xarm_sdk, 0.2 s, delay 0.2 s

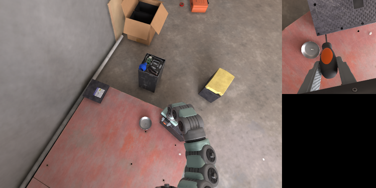R 346 -244 362, -3 9 -100, -94 -35 0, 35. Base. Head -26 69. Camera 270 -24 1288, 33 -16 -93, -43 -90 0
arm.set_servo_cartesian([345.6, -243.9, 362.3, -179.9, 5.4, -69.2])
arm.set_gripper_position(268)
base.move(0.0, 0.0, 0.0)
head.move(-25.7, 68.7)

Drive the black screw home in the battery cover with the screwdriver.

arm.set_servo_cartesian([358.8, -277.3, 372.9, -180.1, 0.1, -69.0])
arm.set_gripper_position(255)
base.move(0.1, 0.0, 0.0)
